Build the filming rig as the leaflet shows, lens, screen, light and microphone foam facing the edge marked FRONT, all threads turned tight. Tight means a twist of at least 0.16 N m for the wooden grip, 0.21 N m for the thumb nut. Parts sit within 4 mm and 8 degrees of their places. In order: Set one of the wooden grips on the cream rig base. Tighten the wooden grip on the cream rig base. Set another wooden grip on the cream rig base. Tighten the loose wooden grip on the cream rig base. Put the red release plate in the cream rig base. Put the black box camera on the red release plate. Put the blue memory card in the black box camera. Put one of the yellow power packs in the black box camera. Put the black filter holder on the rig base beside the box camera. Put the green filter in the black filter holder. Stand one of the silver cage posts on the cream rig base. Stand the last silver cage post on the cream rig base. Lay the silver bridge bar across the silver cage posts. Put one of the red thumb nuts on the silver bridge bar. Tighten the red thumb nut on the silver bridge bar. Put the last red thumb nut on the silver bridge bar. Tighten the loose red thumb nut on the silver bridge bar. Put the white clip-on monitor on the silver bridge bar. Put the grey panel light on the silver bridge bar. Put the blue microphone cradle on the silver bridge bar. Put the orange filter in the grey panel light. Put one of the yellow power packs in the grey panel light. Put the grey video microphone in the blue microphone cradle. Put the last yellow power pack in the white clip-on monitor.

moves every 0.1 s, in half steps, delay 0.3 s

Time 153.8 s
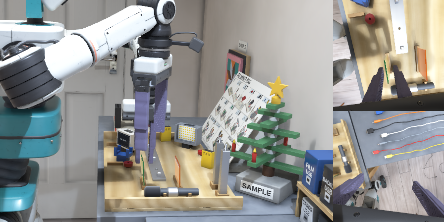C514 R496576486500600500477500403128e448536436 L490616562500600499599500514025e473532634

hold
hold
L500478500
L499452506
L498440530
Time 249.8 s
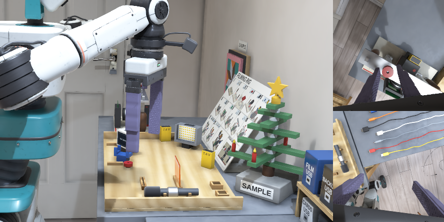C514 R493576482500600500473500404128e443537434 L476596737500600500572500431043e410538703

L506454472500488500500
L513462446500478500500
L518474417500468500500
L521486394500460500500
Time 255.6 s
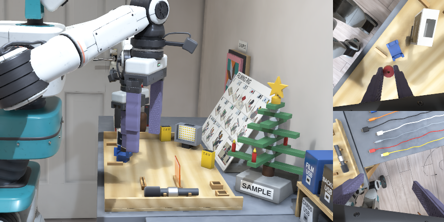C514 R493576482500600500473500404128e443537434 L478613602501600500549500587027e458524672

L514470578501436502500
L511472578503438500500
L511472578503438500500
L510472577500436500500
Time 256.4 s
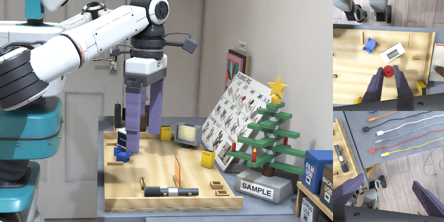C514 R493576482500600500473500404128e443537434 L482597636500600499456501590027e432522692

L504474576501436502500e460506517
L503474574501438502500
L500474574501438502500
L498476575503438500500
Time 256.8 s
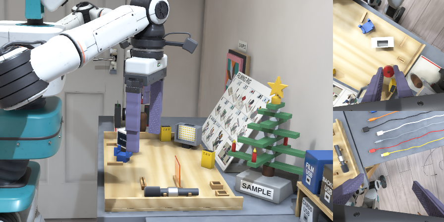C514 R493576482500600500473500404128e443537434 L484591653500600499419501558027e422523697

L498480575503436500500
L499484572501436502500
L497488574500438500500
L494494573502438499500e477508506
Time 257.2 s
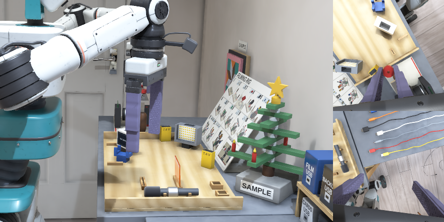C514 R493576482500600500473500404128e443537434 L483586670500600499401500513027e415526700

L493498572503438500500
L493502569501438502500
L493508562500444500500
L494516553501454502500
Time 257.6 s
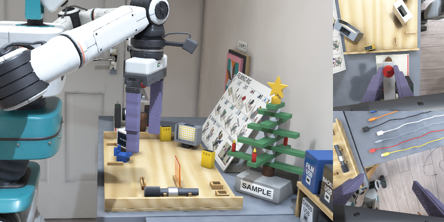C514 R493576482500600500473500404128e443537434 L482584686500600499406500466027e409529701

L494526541501466502500
L497532528502476499500
L498526514502488499500
L500514503
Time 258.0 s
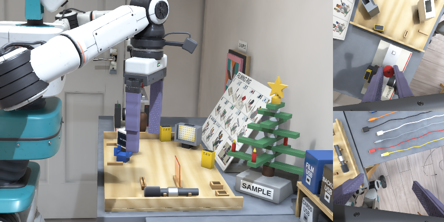C514 R493576482500600500473500404128e443537434 L481588698499600499424499435027e407532702

L500506500
L500504500500500500500
hold
hold
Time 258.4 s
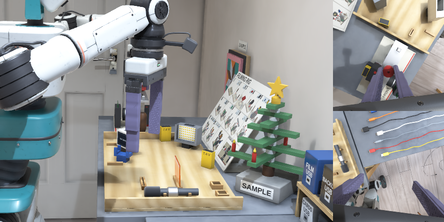C514 R493576482500600500473500404128e443537434 L481592699500600500428500431027e406533702

hold
L500502500
L500506500
L500508500
L500508500
L500510500
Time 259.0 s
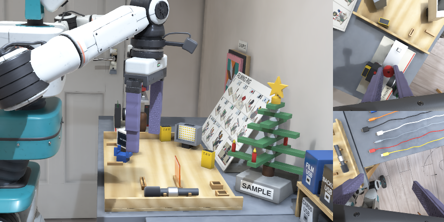C514 R493576482500600500473500404128e443537434 L481592700500600500428500430027e406534703

L500510500
L500508500
L500508500
L500508500
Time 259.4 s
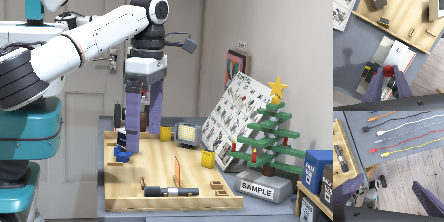C514 R493576482500600500473500404128e443537434 L481594700500600500428500431027e406534703

L500508500
L500510500
L501500502
L500500500500500500500
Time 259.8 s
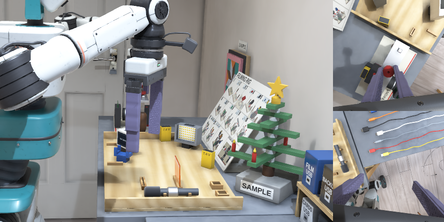C514 R493576482500600500473500404128e443537434 L481596700500600500428500431027e406535703

hold
hold
hold
hold
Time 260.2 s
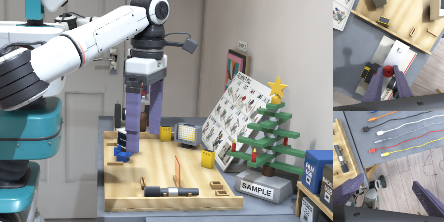C514 R493576482500600500473500404128e443537434 L481596700500600500428500431027e406535703

L500500500500546500500
L500502500500592500500
L500502500500608500500
L500502500500608500500
L500502500500608500500e497498500
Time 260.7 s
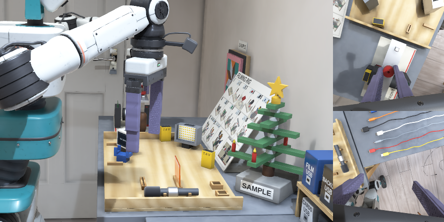C514 R493576482500600500473500404128e443537434 L481596700500600500409500459027e406535703

L500502500500610500500
L500502500500610500500
L500502500500610500500
L500502500500610500500
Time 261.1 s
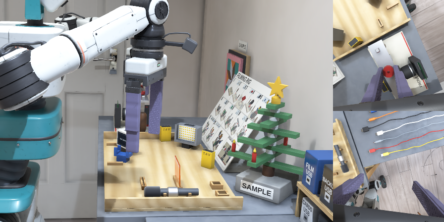C514 R493576482500600500473500404128e443537434 L481596700500600500404500529027e406535703

L500502500500608500500e500498500
L500502500500608500500
L500502500500610500500
L500502500498610501500
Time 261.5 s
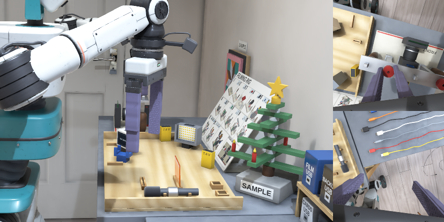C514 R493576482500600500473500404128e443537434 L481596700500600501467499594027e406536703

L500502500498610501500e504496499
L500502500500608500500
L500502500500608500500
L500502500500610500500
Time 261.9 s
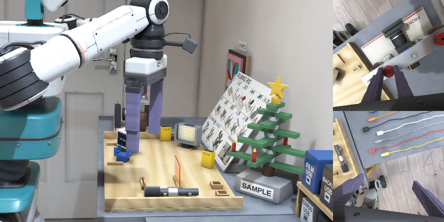C514 R493576482500600500473500404128e443537434 L481596700500600500548500588027e406536703

L500502500500610500500
L500502500500610500500e504496499
L500502500500610500500
L500502500500608500500
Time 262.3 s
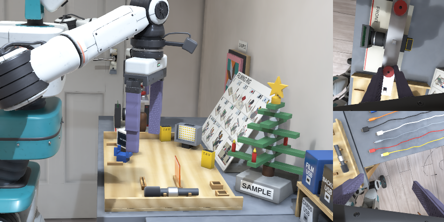C514 R493576482500600500473500404128e443537434 L481596700500600500597500524027e406537703

L500502500501608502500
L500502500501610502500
L500502500500606500500e500498500
L500502500500590500500
